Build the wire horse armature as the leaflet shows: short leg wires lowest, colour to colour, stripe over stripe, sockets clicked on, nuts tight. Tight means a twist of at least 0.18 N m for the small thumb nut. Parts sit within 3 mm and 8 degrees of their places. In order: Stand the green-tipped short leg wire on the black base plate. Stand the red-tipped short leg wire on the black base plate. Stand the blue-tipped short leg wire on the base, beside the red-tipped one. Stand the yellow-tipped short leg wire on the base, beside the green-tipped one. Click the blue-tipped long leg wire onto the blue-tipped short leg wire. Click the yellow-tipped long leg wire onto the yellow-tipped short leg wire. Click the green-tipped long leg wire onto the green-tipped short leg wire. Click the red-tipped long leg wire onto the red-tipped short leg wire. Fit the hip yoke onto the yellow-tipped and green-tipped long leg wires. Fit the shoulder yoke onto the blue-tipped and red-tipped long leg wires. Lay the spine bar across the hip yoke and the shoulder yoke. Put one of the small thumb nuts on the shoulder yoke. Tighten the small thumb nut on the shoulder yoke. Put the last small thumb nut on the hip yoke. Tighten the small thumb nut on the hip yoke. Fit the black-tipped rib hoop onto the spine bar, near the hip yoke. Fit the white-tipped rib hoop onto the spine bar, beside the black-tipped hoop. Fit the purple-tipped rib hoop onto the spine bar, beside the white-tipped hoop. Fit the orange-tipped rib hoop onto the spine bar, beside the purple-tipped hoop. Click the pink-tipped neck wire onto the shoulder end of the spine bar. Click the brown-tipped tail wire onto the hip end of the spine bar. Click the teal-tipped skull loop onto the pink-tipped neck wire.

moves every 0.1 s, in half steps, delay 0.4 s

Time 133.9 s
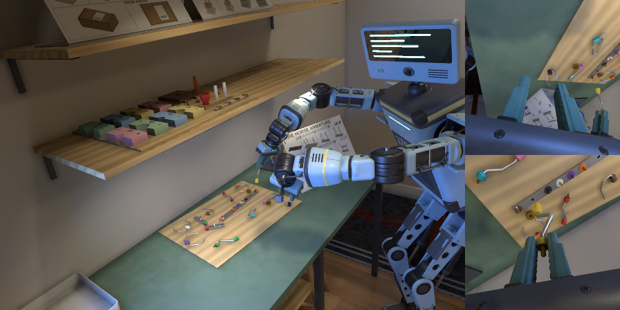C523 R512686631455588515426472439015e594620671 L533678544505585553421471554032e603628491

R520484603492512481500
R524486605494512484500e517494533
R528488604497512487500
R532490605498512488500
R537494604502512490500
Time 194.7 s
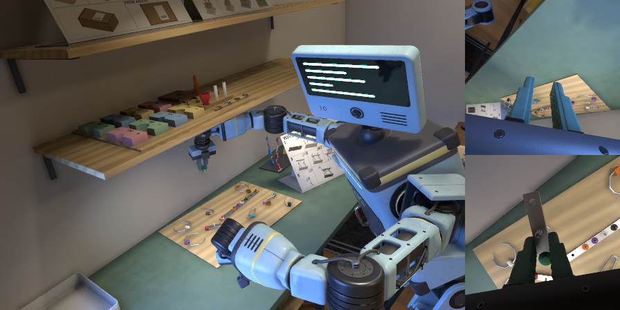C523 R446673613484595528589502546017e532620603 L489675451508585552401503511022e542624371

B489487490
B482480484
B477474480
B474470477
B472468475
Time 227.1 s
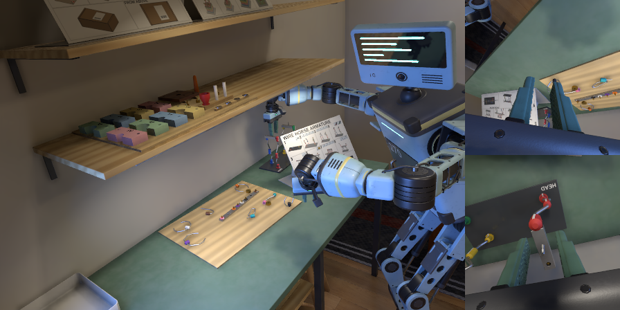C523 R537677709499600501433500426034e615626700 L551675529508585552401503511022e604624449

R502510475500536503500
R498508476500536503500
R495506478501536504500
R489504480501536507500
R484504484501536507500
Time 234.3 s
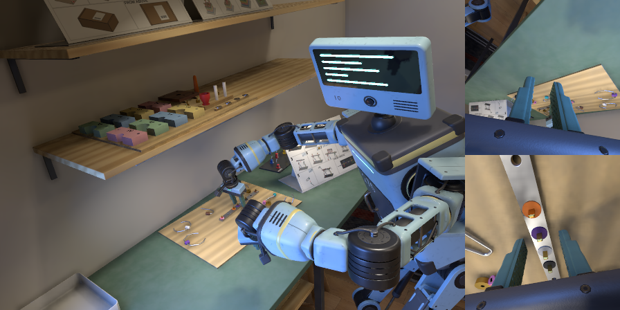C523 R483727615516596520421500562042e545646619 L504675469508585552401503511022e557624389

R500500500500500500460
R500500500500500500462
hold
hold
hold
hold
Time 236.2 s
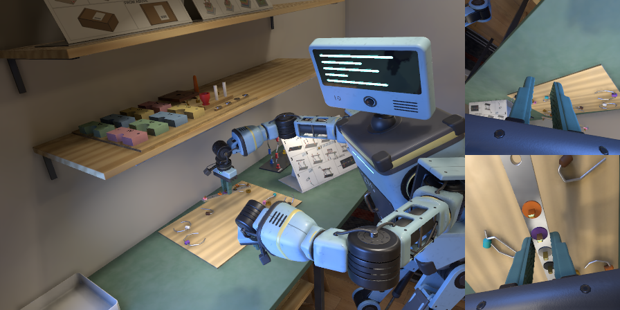C523 R472702604498600508431493572021e546635622 L504675469508585552401503511022e557624389

R474464475493510514500
R483474483495506509500
R490486490497502505500
hold
hold
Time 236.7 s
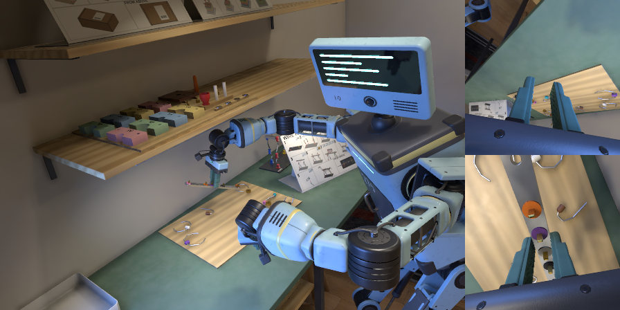C523 R458685591476597498446488583021e544630620 L504675469508585552401503511022e557624389

hold
hold
hold
R501500502
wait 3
B499498500
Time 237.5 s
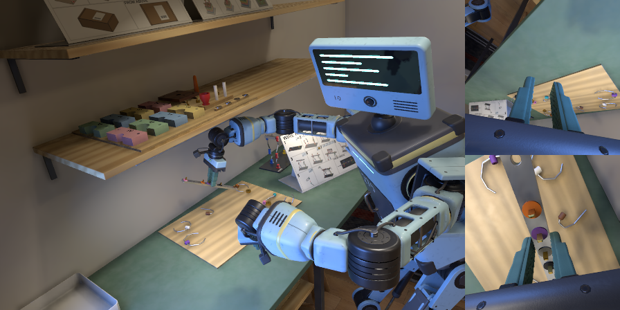C523 R457682589473596496448488584021e544630619 L504675469508585552401503511022e557624389

B496495500
B491490500
B486485500
B482480499
B479476499
B475472499
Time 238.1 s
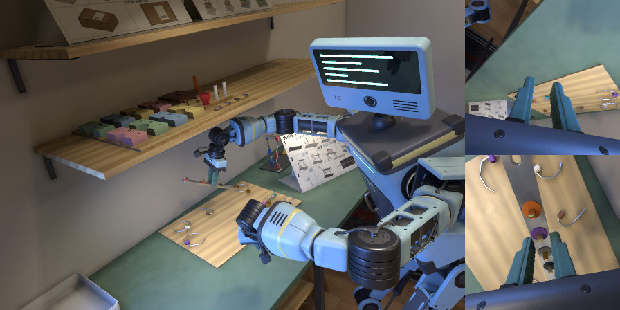C523 R457682590473596497448488584021e545630621 L505675470508585552401503511022e557624390

B472469500
B470466500
B468464500
B467463499
B467463499
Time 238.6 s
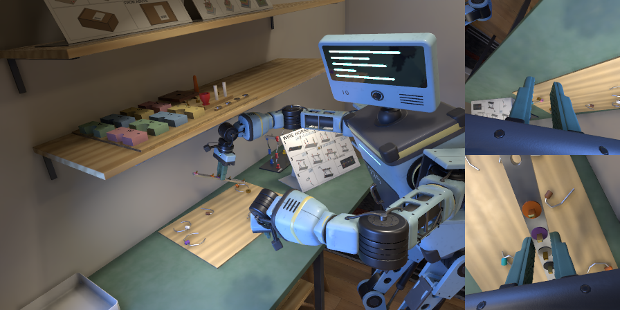C523 R468682604473596497448488585021e554630632 L515675484509585552401503511022e566624402

B468464499
B468464499
B469466499
B472468500
B475471500
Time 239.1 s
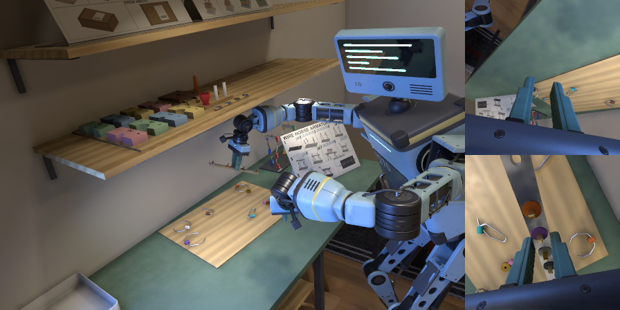C523 R484682625473596496448488585021e570630653 L531675505508585552401503512022e582624422

R499500498 B478475500
B482480499
B486484499
B490489500
B495494500
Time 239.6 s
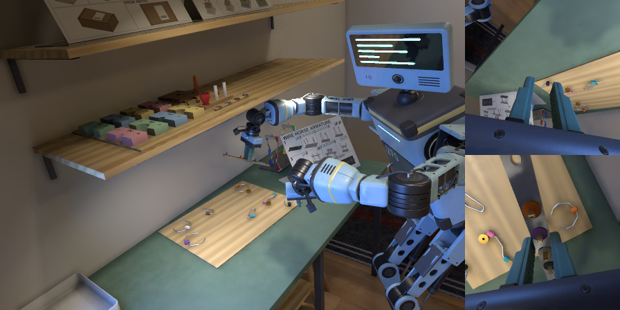C523 R499682644472596496448488585021e585630672 L545675523508585552401503512022e597624441

hold
hold
hold
hold
hold
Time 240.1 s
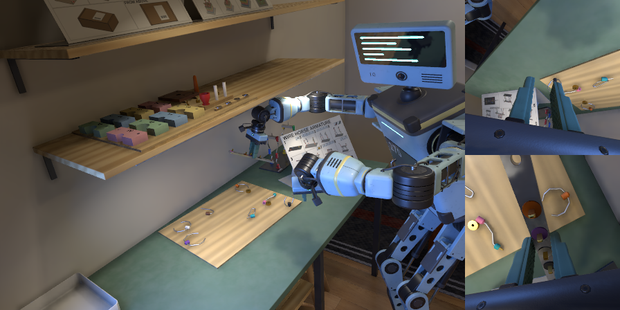C523 R505682651472596496448488585021e592630680 L551675530509585552401503512022e603624450

hold
hold
R483496511507498499500
R466494525517496499500
R452492537526492500500
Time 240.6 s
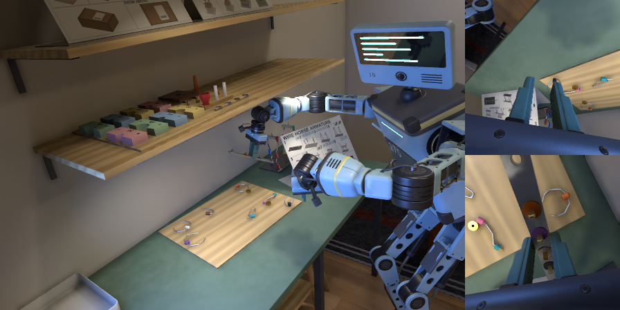C523 R504682650473596497448488585021e592630680 L550675530509585552401503512022e603624449

R450490546533492499500
R468484549536492496500
R491482549535492495500
R514480551535494495500
R525480552535496492500
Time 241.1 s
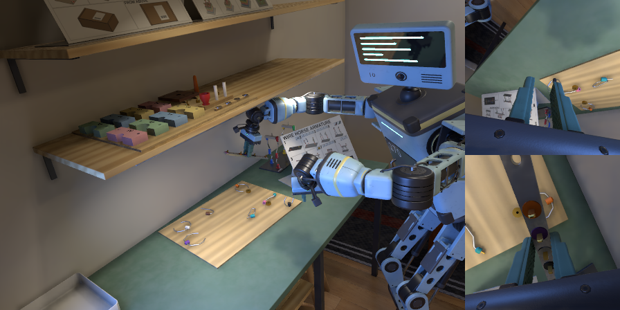C523 R498682655473596506446480581021e587629673 L550675530509585552401503512022e603624450

R530482558535496489500
R532486567533496486500
R527490584529500484500
R525498596522502482500
R530502600509502480500
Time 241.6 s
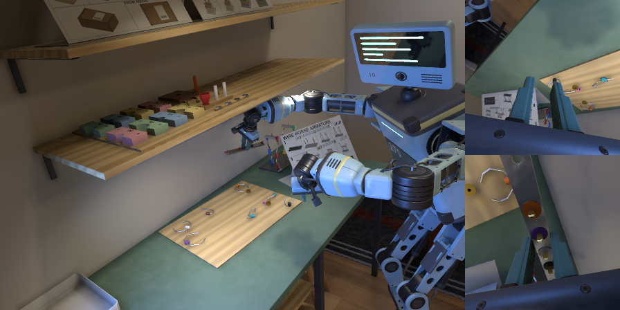C523 R496677669477591535439458567021e585625668 L550675530509585552401503512022e603624450

R538500596499502480500
R551496587491500479500
R563494580483498480500
R569492575478498482500
R573492570475496482500
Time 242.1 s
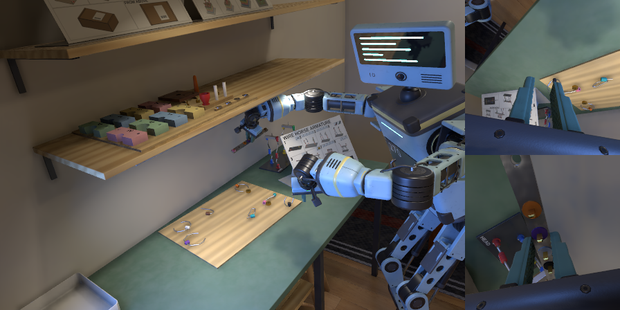C523 R505675694491584554431456557021e586625671 L550675530509585552401503512022e603624449

R575490565472496482500
R573488564473496483500
R564490556477496485500
R552492545481496487500
R534500529488498492500
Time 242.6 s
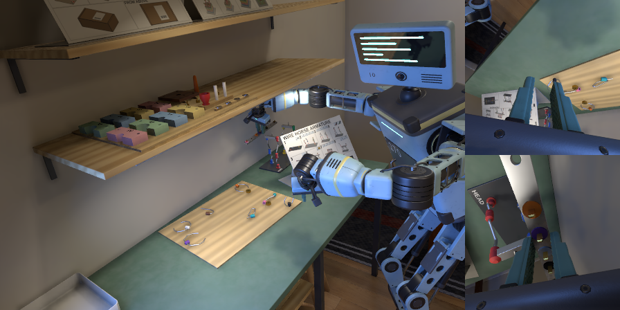C523 R522674715506592538423480561021e595624683 L550675530509585552401503512022e603624449

R520508518493500495500
R508508506
hold
hold
hold
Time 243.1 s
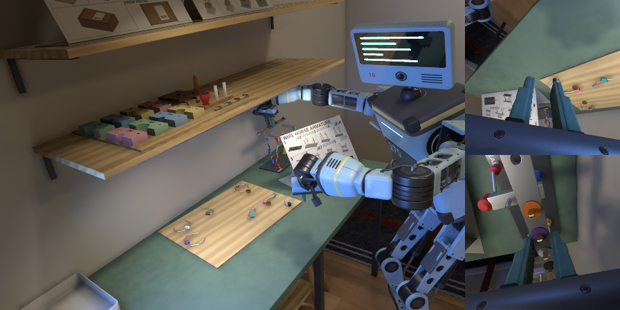C523 R536673727516596522421500561021e599623688 L550675530509585552401503512022e603624449

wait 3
R499498498
hold
hold
R500500500
hold
R506500501
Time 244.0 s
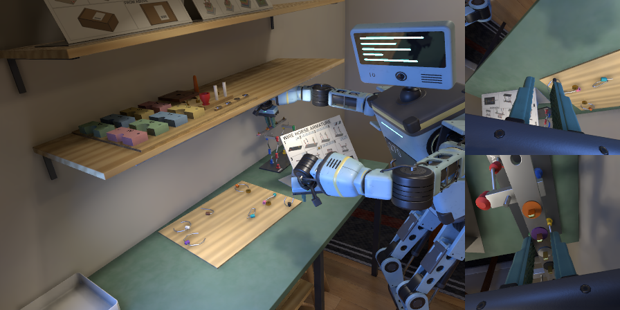C523 R536673728517596521421501561021e599624688 L550675530509585552401503512022e603624450

R510500502
R511500504
R511502504
R513502503
R513500503
R511500501
R511500504
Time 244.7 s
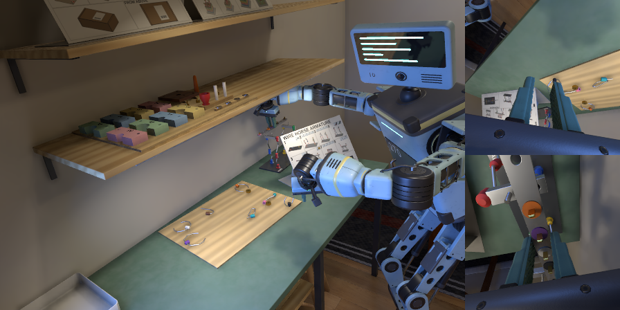C523 R538674728517596521421500561021e601624690 L550675530509585552401503512022e603624450

R511500504
R511500504
R510500502
R511500501
R513502503
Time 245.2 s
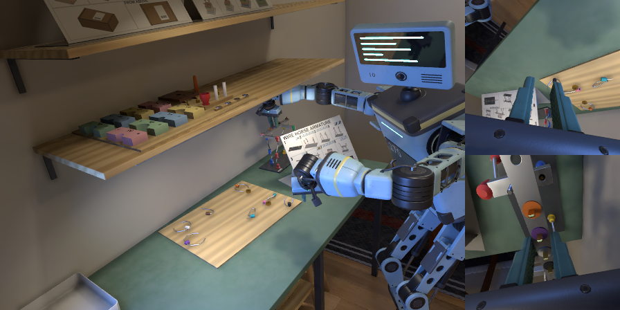C523 R541674729517596521421500561021e606624694 L550675530509585552401503512022e603624450

R511502504
R510502502
R511500504500502500500
R511500504
R513500503
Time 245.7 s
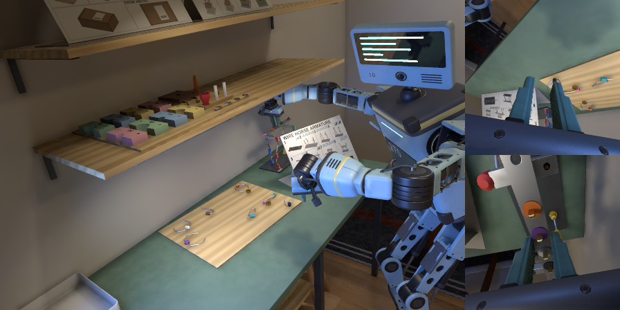C523 R544675730517596521421500561021e609624697 L550675530509585552401503512022e603624450

R513500503
R511500504
R510502502
R507506502
R503508500
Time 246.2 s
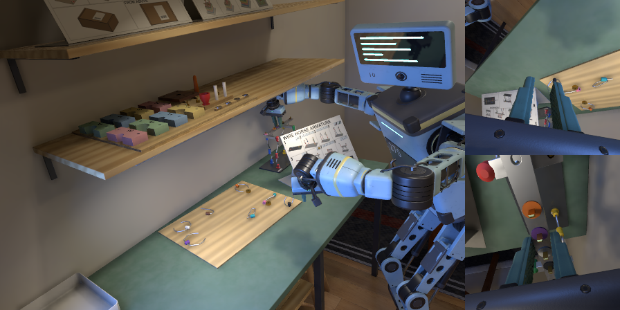C523 R547675731517596521421500561021e612625699 L550675530509585552401503512022e603624449

R500510500
R500510500
R500510500
R500510500
R500512500
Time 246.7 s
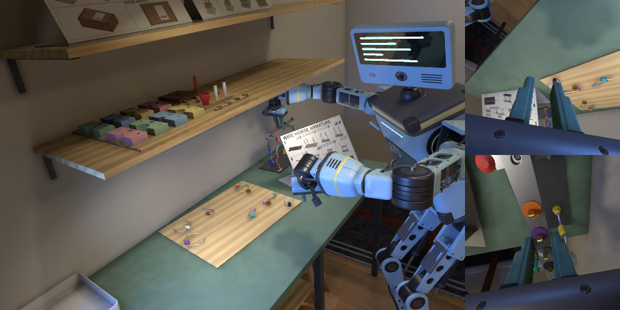C523 R549676732517596521421500561021e615625701 L550675530509585552401503512022e603624450

R502512499
R502510499
R500510500
R500512500
R500498500
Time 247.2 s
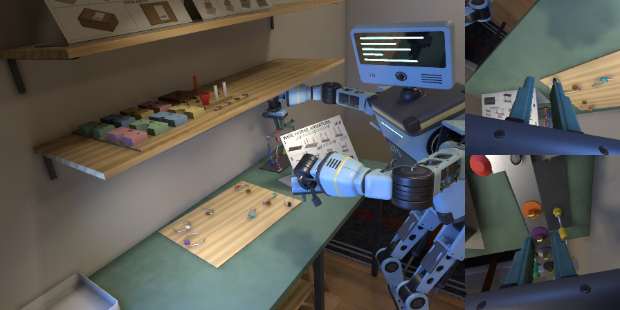C523 R549679732517596521421500561021e615627701 L550675530509585552401503512022e603624450

hold
hold
hold
hold
hold
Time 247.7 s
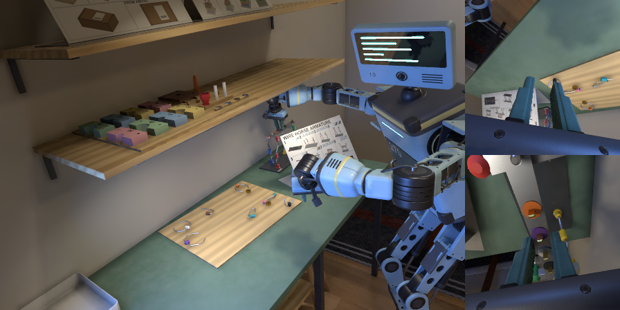C523 R549681732517596521421500561021e615627701 L551675530509585552401503512022e603624450

R500500500500500500517
hold
hold
hold
R499494498
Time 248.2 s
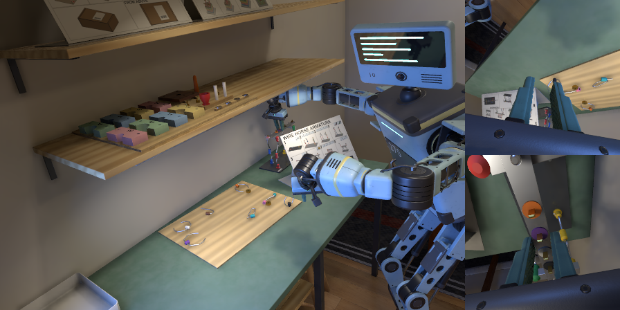C523 R549681732517596521421500561021e615627701 L550675530509585552401503512022e603624450

R495474494
R485458491500502503500
R467462498505510512500
R451478507508518519500
R442494509509522524500
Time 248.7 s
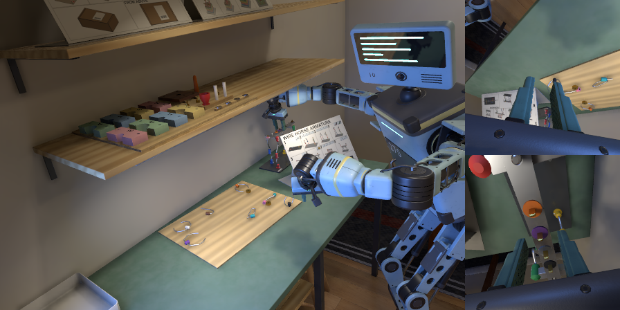C523 R549680732517596521421500561038e615627701 L550675530509585552401503512022e603624450

R443504506510524525500
R443506497510524525500
R443504485510522528500
R439506467511520530500
R438508453511518530500
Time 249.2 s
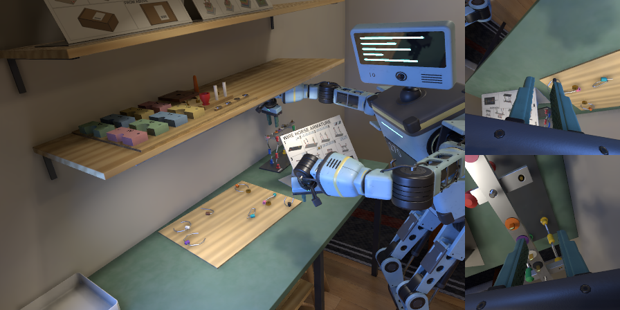C523 R538673732506597524431486571038e610624697 L550675530509585552401503512022e603624450

R435514434509516526500
R442518421505516519500
R455522410495518507500
R468524402486518496500
R479528398481518495500
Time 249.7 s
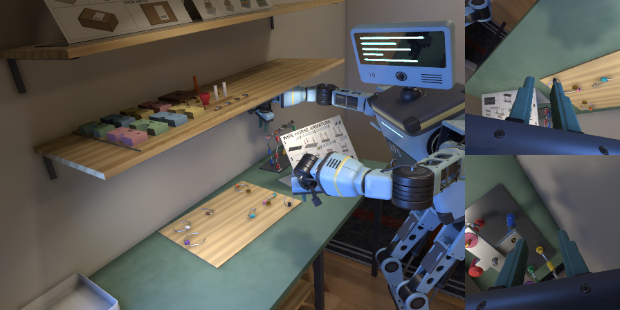C523 R523675725488594533450465580038e606626695 L550675530509585552401503512022e603624450

R483530397480518501500
R489532398479520507500e489508486
R492530395479520512500e499508498
R496528397480520511500e499510498
R500530396483522504500
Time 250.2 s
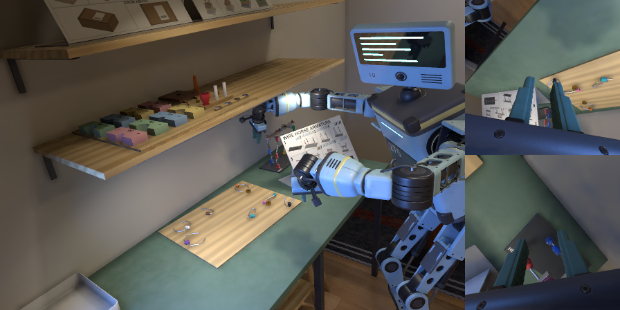C523 R512682698488595528468470590038e597628686 L550675530509585552401503512022e603624450

R504528395485524494500
R509528394487526487500
R513528396487526485500
R511530397489524486500
R508532400490524488500
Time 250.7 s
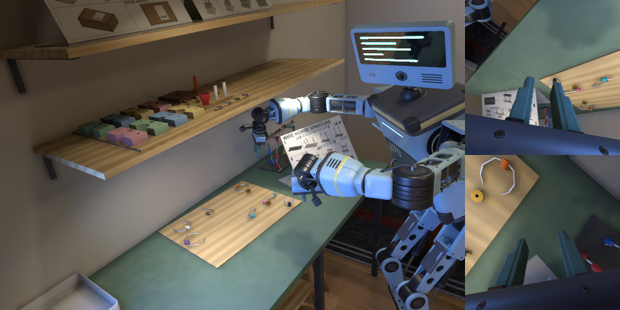C523 R511690670486598514488484598038e594631683 L550675530509585552401503512022e603624450

R508534400491524489500
R508532400494522492500
R510534399495520497500
R511532400496520501500
R511532406497520505500
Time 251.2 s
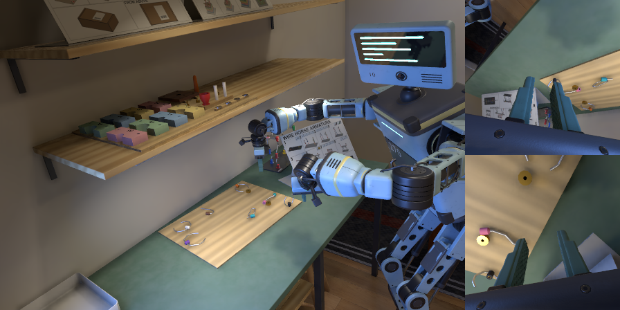C523 R514698642501600505510495599038e586636670 L550675530509585552401503512022e603624450

R508530421497516505500
R509530441497512503500
R504530471
R500526490
R500516500
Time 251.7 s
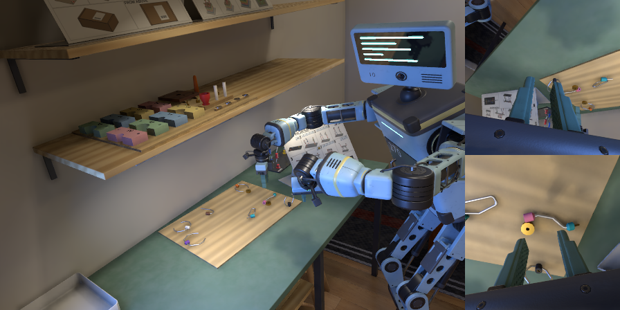C523 R517706618502600501527499596038e581641659 L550675530509585552401503512022e603624450

hold
R500500500
hold
R500504500501502502507
R498520501501510502500
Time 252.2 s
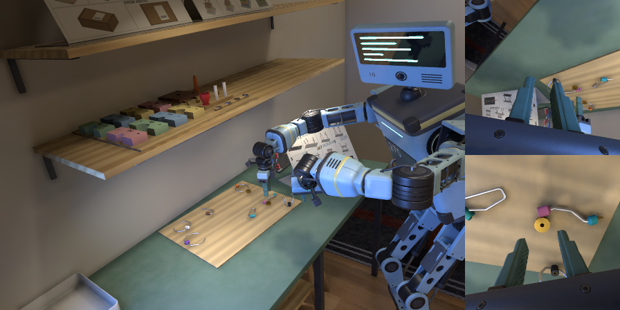C523 R518713610501600499533500595038e580645654 L550675530509585552401503512022e603624450

R498538501501516502500
R498554501501516502500
R500558500501512502500
R500546500
R498530501
R500514500
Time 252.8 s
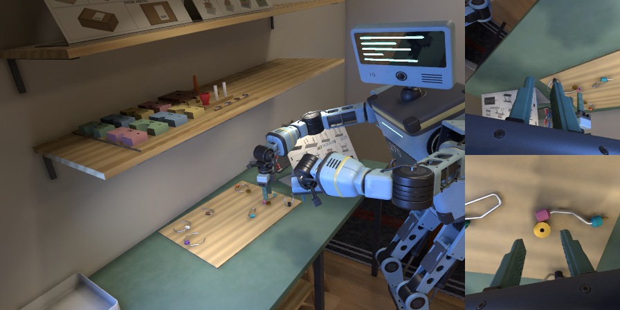C523 R518718610500600500540500592045e580647654 L550675530509585552401503512022e603624450

hold
hold
R498500501500500500460
R498500501500500500460
R500500500500500500460
